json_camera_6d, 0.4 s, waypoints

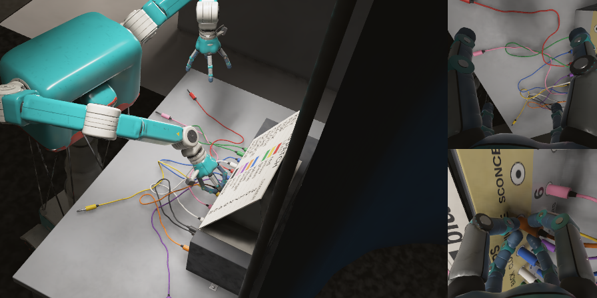R -13 125 1747, 52 75 42, -22 -36 91, 17, tips 0 -13 119, 18 0 122, 0 17 122, -8 0 118. L -54 -290 1881, 0 73 68, 99 -8 9, 126, tips 0 73 123, 73 0 123, 0 -73 123, -73 0 123. Base. Camera 1513, 13 -66 -74
{"right": {"position": [-0.013, 0.125, 1.747], "rotation": [-0.827, 0.561, 0.020, -0.220, -0.358, 0.907], "gripper": 0.017, "thumb": [0.000, -0.013, 0.119], "index": [0.018, 0.000, 0.122], "middle": [0.000, 0.017, 0.122], "ring": [-0.008, 0.000, 0.118]}, "left": {"position": [-0.054, -0.290, 1.881], "rotation": [-0.118, -0.674, 0.729, 0.993, -0.077, 0.090], "gripper": 0.126, "thumb": [0.000, 0.073, 0.123], "index": [0.073, 0.000, 0.123], "middle": [0.000, -0.073, 0.123], "ring": [-0.073, 0.000, 0.123]}, "base": [0.000, 0.000, 0.000]}

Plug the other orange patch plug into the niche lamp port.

{"right": {"position": [-0.045, 0.086, 1.718], "rotation": [-0.827, 0.562, 0.021, -0.219, -0.356, 0.908], "gripper": 0.041, "thumb": [0.000, -0.027, 0.123], "index": [0.027, 0.000, 0.123], "middle": [0.000, 0.027, 0.123], "ring": [-0.027, 0.000, 0.123]}, "left": {"position": [-0.055, -0.290, 1.881], "rotation": [-0.118, -0.673, 0.730, 0.993, -0.077, 0.089], "gripper": 0.126, "thumb": [0.000, 0.073, 0.123], "index": [0.073, 0.000, 0.123], "middle": [0.000, -0.073, 0.123], "ring": [-0.073, 0.000, 0.123]}, "base": [0.000, 0.000, 0.000]}
